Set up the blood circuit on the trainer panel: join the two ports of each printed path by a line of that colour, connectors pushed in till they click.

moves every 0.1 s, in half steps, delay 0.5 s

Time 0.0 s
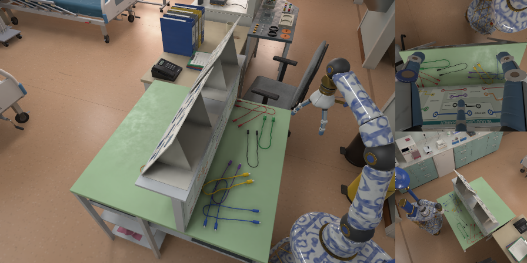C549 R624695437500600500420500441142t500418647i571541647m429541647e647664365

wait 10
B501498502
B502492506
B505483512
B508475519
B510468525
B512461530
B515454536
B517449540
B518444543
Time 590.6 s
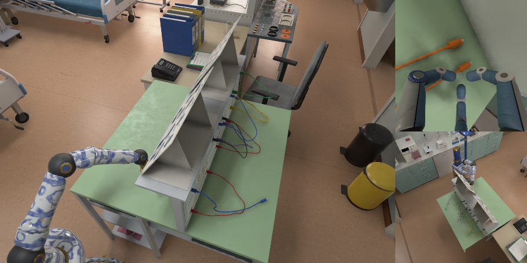C549 R464794405552583480507472404022t500481633i517509632m483510633e373701379

R509508501500506500500
R507506500500508500500
R505506499500506500500
R504506500
R502506501500502500500
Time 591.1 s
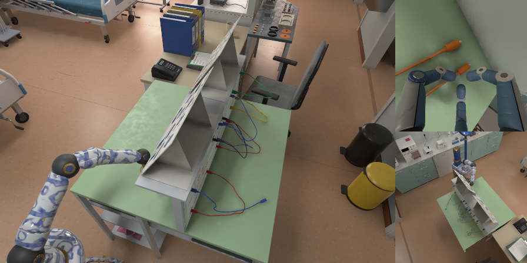C549 R466795405550583477501472404022t500481633i517509632m483510633e375704380

R500506500
R500506500
R500504500
R500504500
R500506500
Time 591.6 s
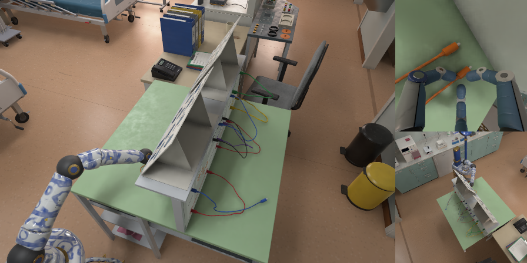C549 R468797405549583474496472404022t500481633i517509632m483510633e377708381

R500506500
R500504500
R500504500
R500506500
R500500500t500505500i496498500m505497500
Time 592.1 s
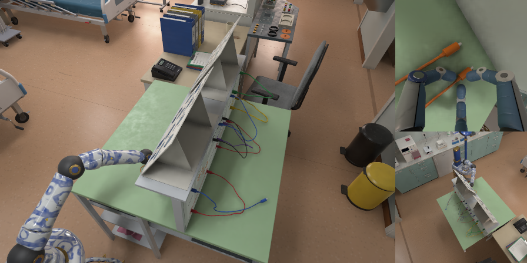C549 R468799405549583474495472404022t500481633i517509632m483510633e377709382

hold
Rt500505500i496498500
Rt500504500i498499500m505497499
Rt500504500i501500500m505497499
Rt500504500
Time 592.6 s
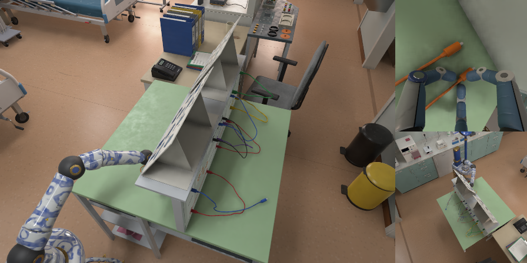C549 R468800405549583474495472404022t500481633i517509632m484510633e378710382

Rt500505500m499500500
Rt500501500i499500500m500499500
R500504500t500502498i496498498m504498498
Rt500503497i494497497m506496496
hold
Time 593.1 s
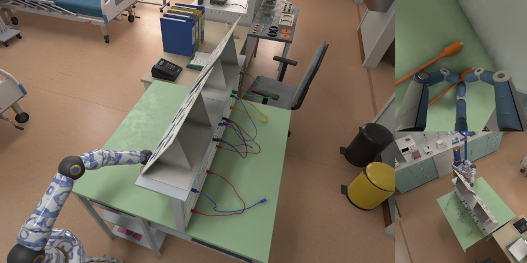C549 R468800405549583474495472404010t500488633i513508633m490506633e378710382

hold
Ri495497498m507496496
Rt500504497i495497498m507495495
hold
R501498498
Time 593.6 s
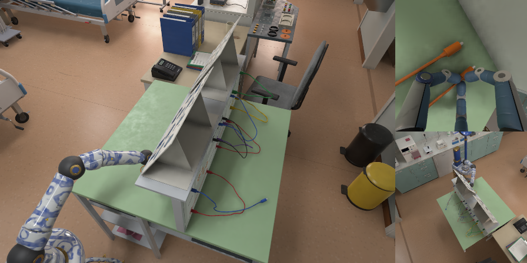C549 R468800405549583474495472404007t500491633i513507632m491506633e378710382

R501490498t500505497m507495495
R500482500
R500478500
R500476500
R500476500
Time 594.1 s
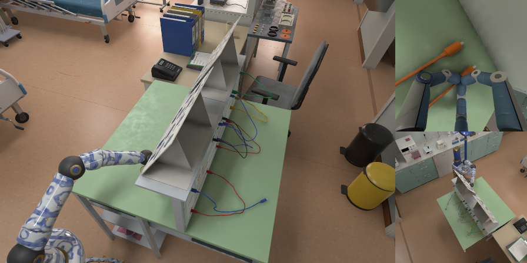C549 R468800405549583474495472404002t500491632i507504628m492505633e377710382

R500482500
hold
hold
R486484503500498500500
R471466506500496500500t500508494i495497497m512492491
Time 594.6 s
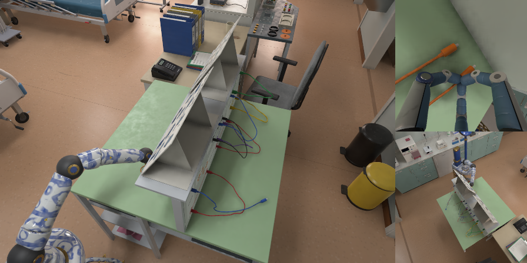C549 R468795405549583474495472404002t500491633i507504628m492506633e377707381

R462456505500494500500t500512491i490495493m516490486
R456454507500492500500i490494493m517489486
R448452509498486499500t500513491i490494493m517488485
R439452508498482499500t500510493i493496495m513490488
R436454506498478499500i493496495m513490489
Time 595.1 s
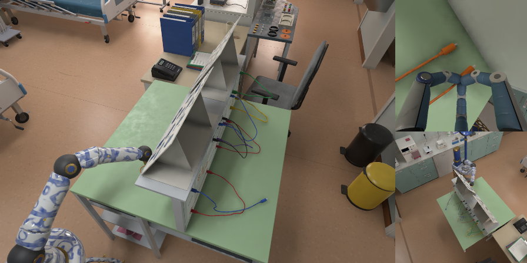C549 R465790406549583475497472404002t500491633i507504628m492506633e374703380

R434458505499474497500t500511492i491495493m514489487
R431458506499470497500i492496494m514489488
R431458506498472496500t500512492i490495493m515488486
R430458507498472499500t500511493i492495494m514489488
R430460507498474499500t500512491i490494492m515488485e465454442
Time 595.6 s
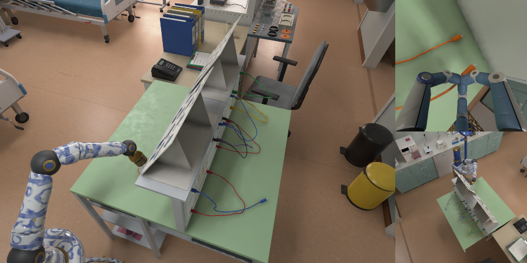C549 R452778408553583481509472404000t500492632i506503629m494507633e363692376

R430458507499474497500t500513490i488493490m517487483
R432456508499474497500t500514489i487493489m518486482
R436452506499474497500
R438450507498474499500
R440446506498474499500
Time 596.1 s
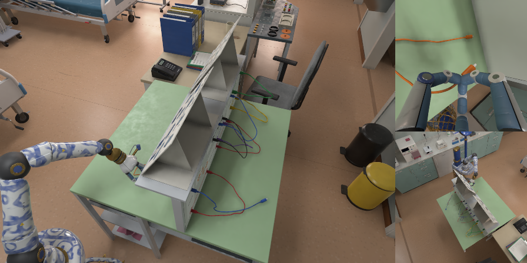C549 R433766410558581496534471411000t500492633i506503630m494507634e348677363

R445444507499474497500
R448440506501472498500
R450440505501474498500
R453438504501474498500
R456436507501474498500
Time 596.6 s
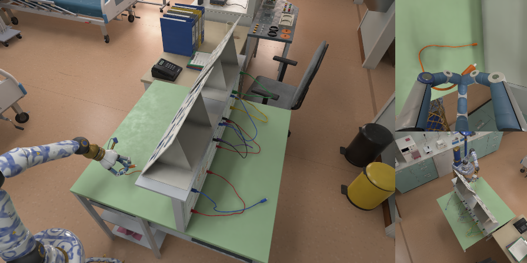C549 R415753412560580511555470422000t500493633i506503630m494507634e341666344

R460434504501474498500
R463434503499476497500
R463434503499476497500
R464434506501476498500
R465434504503476499500
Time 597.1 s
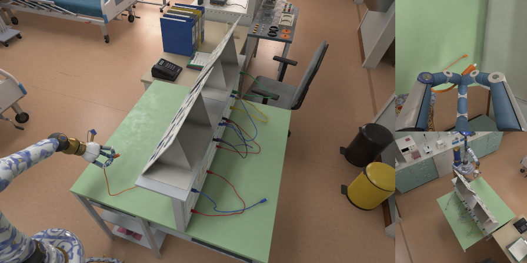C549 R400736414556578528573469439000t500493633i506503630m494507634e347660323

R465436504501476498500
R465438504501476498500
R465438504501476498500
R467438504503476499500t500513491i489494491m516487485
R466438506503476499500t500510493i492495494m514489488
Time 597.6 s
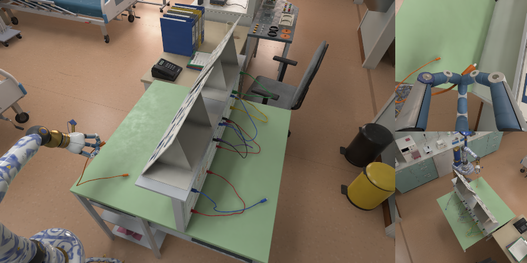C549 R389717416550576541585468458000t500493633i506503630m494507634e356660310

R466438506501478498500e516504496
R467440504501478498500t500511492
R469440505503478499500i491495493
R467440504503478499500t500512491i490494492m516488486
R466442506503478499500t500513490i488493490m517487484
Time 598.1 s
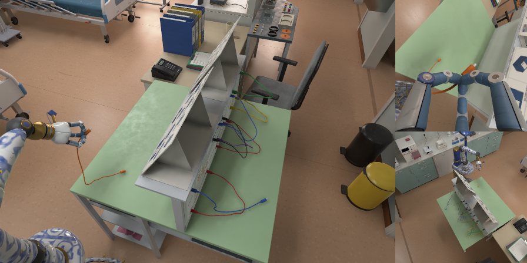C549 R379699417540575553592467478000t500493633i506503630m494507634e361661303

R469442505503478499500t500515488i487492488m519486481
R469442505503478499500
R469444505503478499500
R471444506503480499500
R472444504503480499500e494498522
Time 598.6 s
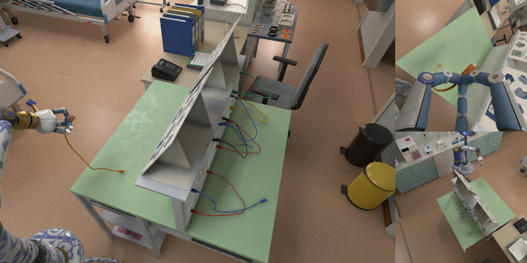C549 R370682418528573562594466497000t500493633i506503630m494507634e364661303

R469444505503478499500e492498525
R472446504502480501500e483496525
R475450503502482501500
R476458504503484499500
R486476503501490498500
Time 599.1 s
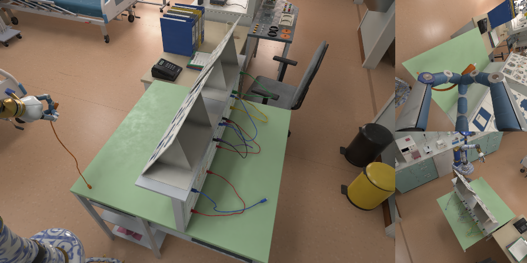C549 R361666420515572568592465516000t500493633i506503630m494507634e363661306

hold
R503498499
hold
hold
hold
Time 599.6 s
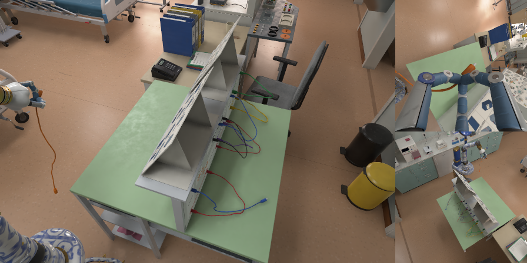C549 R353653421503571570588465531000t500493633i506503630m494507634e358660313

R500500500
hold
hold
hold
hold
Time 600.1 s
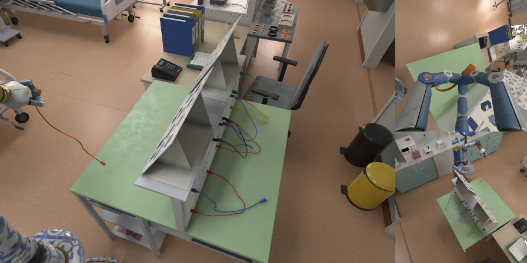C549 R353653421503571570588465532000t500493633i506503630m494507634e357660314

hold
B497498504
B494495509
B490493513
B487490517
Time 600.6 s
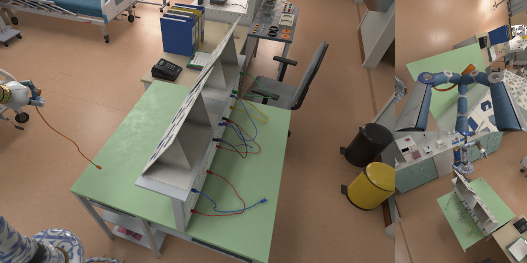C549 R353653421503571570588465532000t500493633i506503630m494507634e357660314

B483488522
B480485527
Rt500514489i487493489m518486482 B477482532
Rt500511492i491495493m514488487 B475480536
B472478540
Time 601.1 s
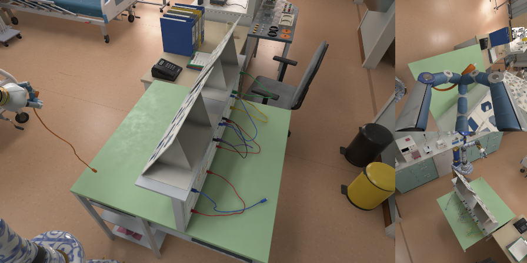C549 R351653418501571570587465534000t500493633i506503630m494507634e358660311

B469476542
B466474546
B464472550
B463470553
B461468554
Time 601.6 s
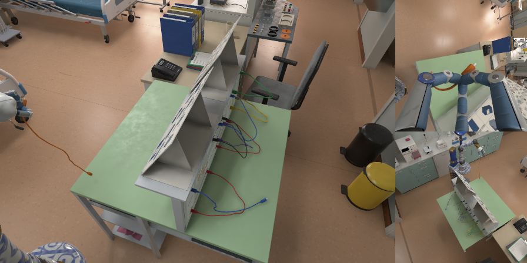C549 R346653405493571570582465545000t500493633i506503630m494507634e365660301

B460467556
B459467558
B457466560
B456465561
B456464562
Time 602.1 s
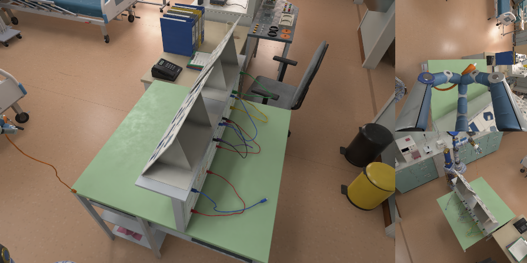C549 R341653383479571567572465559000t500493633i506503630m494507634e379660285

B456464562
R499500502 B456464562
B456464562
B457465561
B458466559
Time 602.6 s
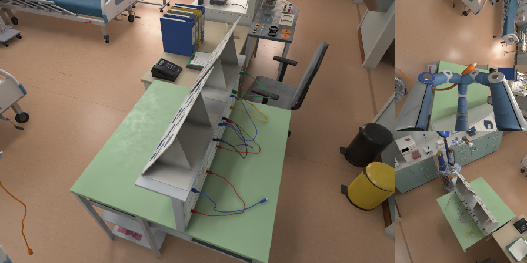C549 R341653353463571560555465576000t500493633i506503630m494507634e405660267

B459467558
B460468556
B461469554
B463471551
B466473548
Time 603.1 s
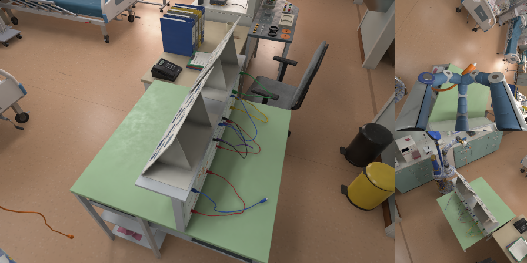C549 R347653329451571551538465586000t500493633i506503630m494507634e425660259

B468475545
B470476542
B473479537
B475481533
B479484529
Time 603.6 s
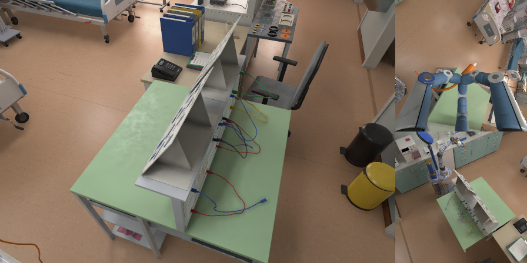C549 R358653307442571540519465592000t500493633i506503630m494507634e449660255

B482486525
B485489521
B488491516
B492494511
B496497506
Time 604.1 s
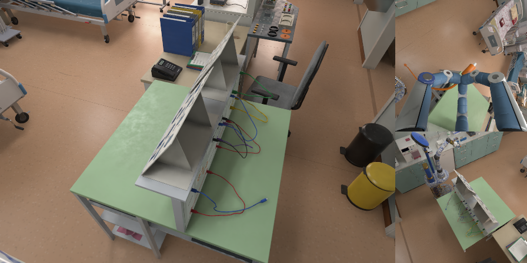C549 R368653293436571530505465593000t500493633i506503630m494507634e466660255

B497499502
B493500500
B484500500
B474500500
B466500500
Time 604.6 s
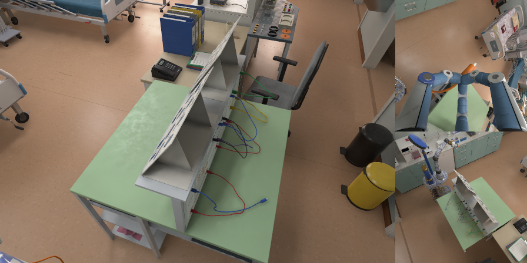C549 R373653288435571526499465594000t500493633i506503630m494507634e475660256

B458500500
B451500500
B445500500
B440500500
B437500500
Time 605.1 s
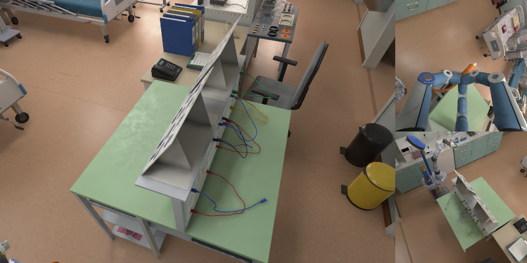C549 R380653285435571526499465594000t500493633i506503630m494507634e481660254

B434500500
B433500500
B433500500
B434500500
B437500500
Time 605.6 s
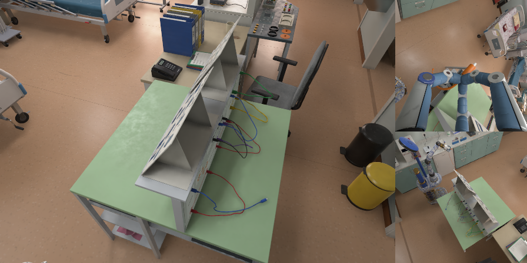C549 R408653274435571526499465594000t500493633i506503630m494507634e507660243

B442500500
B447500500
B453500500
B460500500
B469500500
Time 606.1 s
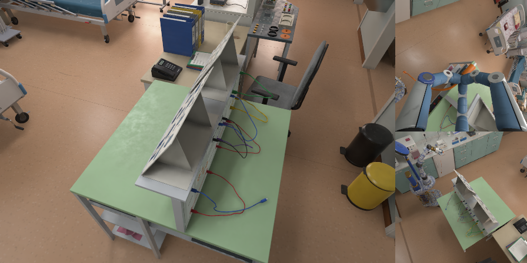C549 R443653260435571526499465594000t500493633i506503630m494507634e541660230

B478500500
B487500500
B495499500
B496496500
B492491500
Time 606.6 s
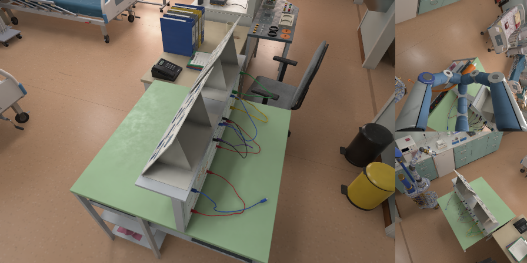C549 R467653250434571526499465594000t500493633i506503630m494507634e568660219

B486485500
B480480500
B476476500
B472472499
B469469499
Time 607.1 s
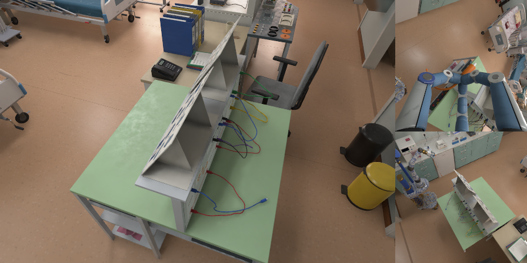C549 R472653249435571526499465594000t500493633i506503630m494507634e574660217

B467467499
B467466499
B467465499
B467466500
B468468500
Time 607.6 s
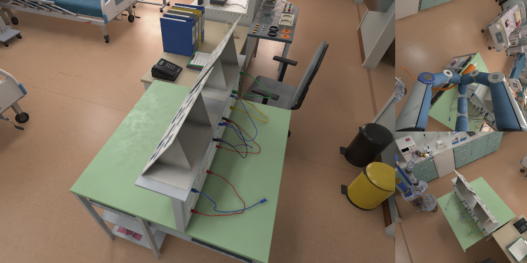C549 R489653256435571526499465594000t500493633i506503630m494507634e589660224

B471471499
B475474499
B479479500
B484483500
B489489500
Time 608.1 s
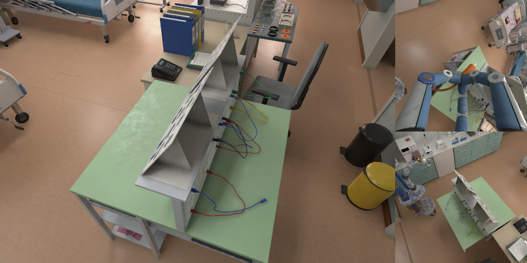C549 R516653268435571526499465594000t500493633i506503630m494507634e618660236

B494494500
B498497500
B500496500
B501492500
B500487500
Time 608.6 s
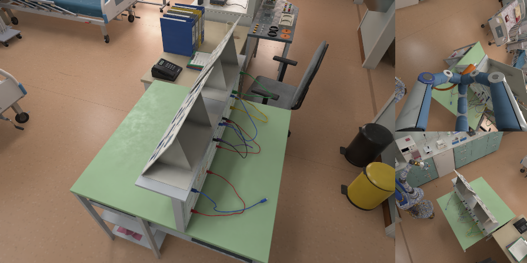C549 R530653274435571526500465594000t500493633i506503630m494507634e631660242

B500483500
B500479500
B500474500
B500470500
B500467500
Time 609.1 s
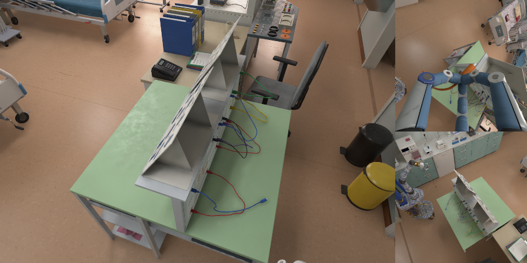C549 R531653277435571527500465594000t500493633i506503630m494507634e633660244

B500464500
B500461500
B500457501
B500454501
B500452500
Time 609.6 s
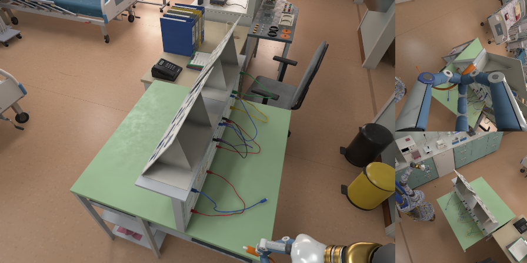C549 R537653290435571527500465594000t500493633i506503630m494507634e638660256

B500449500
B500447501
B499445501
B499444500
B500442500
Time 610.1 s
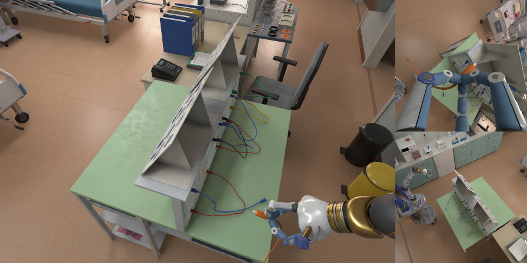C549 R545653312435571526499465594000t500493633i506503630m494507634e646660277

B500441500
B500440501
B500441501
B500440500
B500440500
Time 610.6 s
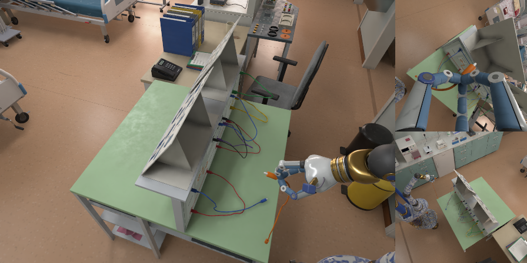C549 R557653340435571526499465594000t500493633i506503630m494507634e658660305

B500440501
B500442501
B500443500
B500444500
B500446500
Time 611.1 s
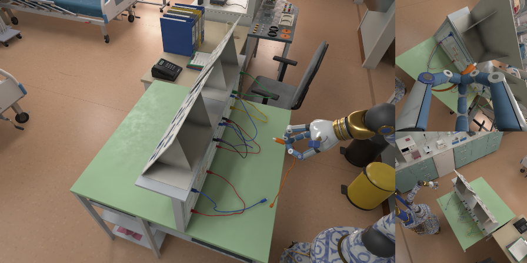C549 R569653370435571526499465594000t500493633i506503630m494507634e670660336

B500448501
B500451501
B499453500
B499456500
B500459500
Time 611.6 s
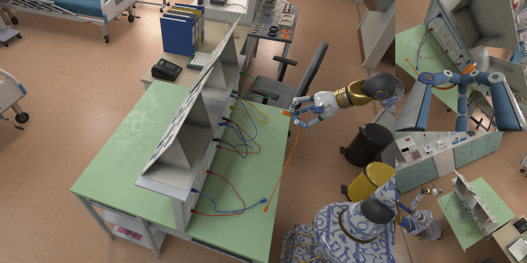C549 R581653400435571526499465594000t500493633i506503630m494507634e682660366

B500462500
B500465500
B500469501
B500473501
B500477500
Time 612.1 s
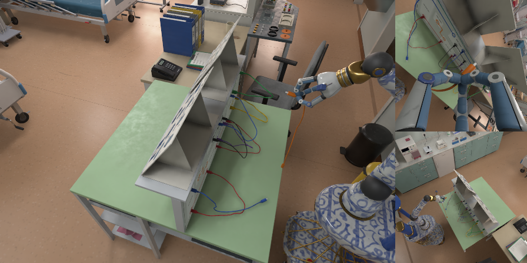C549 R591653424434571526499465594000t500493633i506503630m494507634e692660391

B500481500
B500485500
B500489500
B500493500
hold
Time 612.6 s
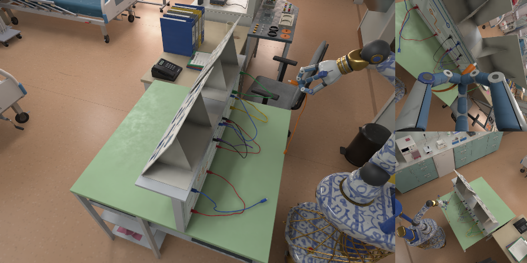C549 R597653440434571526499465594000t500493633i506503630m494507634e699660408

hold
hold
hold
hold
hold
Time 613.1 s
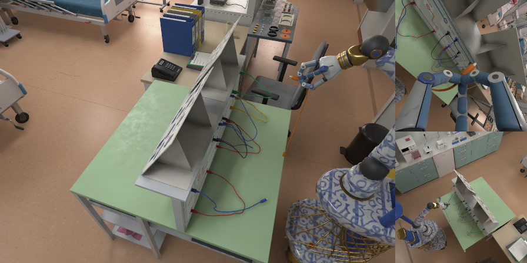C549 R600653446434571526499465594000t500493633i506503630m494507634e702660415

hold
hold
hold
hold
hold
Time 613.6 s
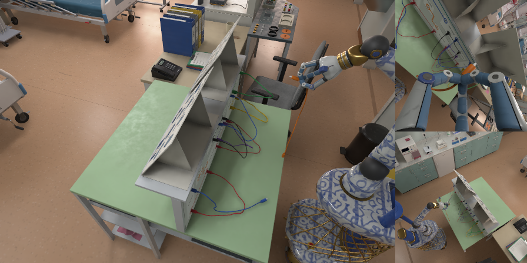C549 R600653446434571526499465594000t500493633i506503630m494507634e702660415

hold
hold
hold
hold
hold
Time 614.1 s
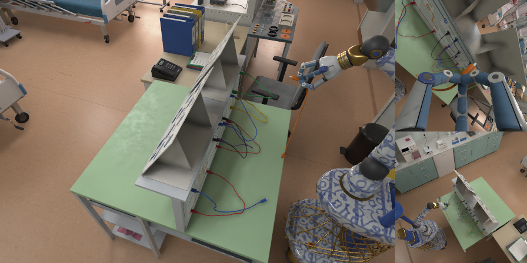C549 R600653446434571526499465594000t500493633i506503630m494507634e702660415

hold
hold
hold
hold
hold
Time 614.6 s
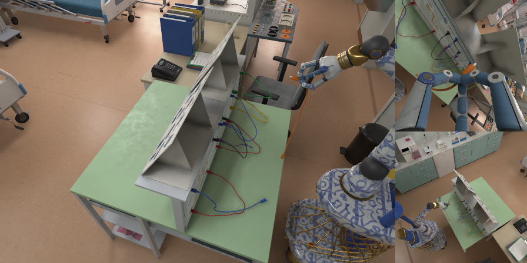C549 R600653446434571526499465594000t500493633i506503630m494507634e702660415

hold
hold
hold
hold
hold
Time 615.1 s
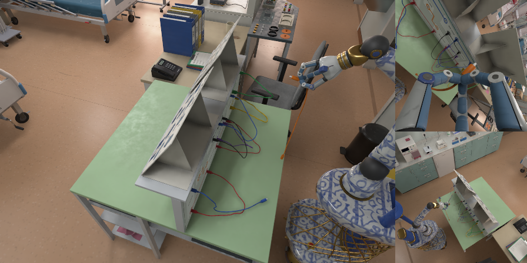C549 R600653446434571526499465594000t500493633i506503630m494507634e702660415

hold
hold
hold
hold
R484504492
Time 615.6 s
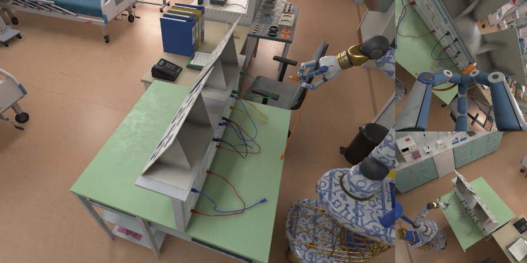C549 R600653446434571526499465594000t500493633i506503630m494507634e702660415

R464508486
R447514480
R442520477
R453536481
R469552489
R484558495t500512491i489494491m516487485
